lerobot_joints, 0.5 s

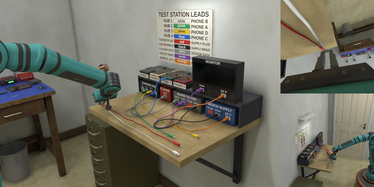R joints -11 9 110 59 55 -101, 724 286 48, 16 75 -64, -98 21 0, 15. Camera 67 -878 535, 59 74 -33, 77 -64 -7
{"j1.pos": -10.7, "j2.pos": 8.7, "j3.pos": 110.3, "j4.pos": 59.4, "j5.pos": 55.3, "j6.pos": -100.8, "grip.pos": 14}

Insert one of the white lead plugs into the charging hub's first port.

{"j1.pos": -14.7, "j2.pos": 5.6, "j3.pos": 110.6, "j4.pos": 57.2, "j5.pos": 35.3, "j6.pos": -79.4, "grip.pos": 0}
